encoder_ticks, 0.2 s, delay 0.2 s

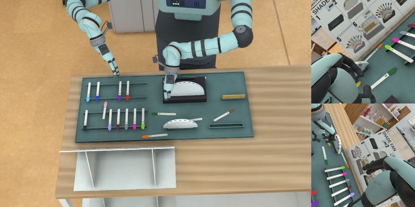R joints 74 75 -39 97 120 -87 25, 553 -258 261, 0 0 -100, 76 64 0, 81, tips 13 -10 103, 20 89 104, 5 90 105. L joints 97 31 -85 94 77 -89 128, 555 -31 97, 4 -12 -99, -99 -13 -2, 10, tips 14 -23 90, 14 -56 92, 5 -36 62. Torso joints 216. Base. Camera 1625 192 1605, -56 -14 -82, -17 98 -6
2890,2898,1609,3152,3411,1054,2335,81,13,-10,103,20,89,104,5,90,105,3152,2404,1081,3117,2922,1039,3506,10,14,-23,90,14,-56,92,5,-36,62,216,0,0,2048

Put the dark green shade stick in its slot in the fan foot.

2890,2898,1609,3152,3412,1054,2335,81,13,-10,103,20,89,104,5,90,105,3141,2343,1073,3005,2916,1062,3433,11,14,-22,91,14,-55,92,5,-37,62,216,0,0,2048
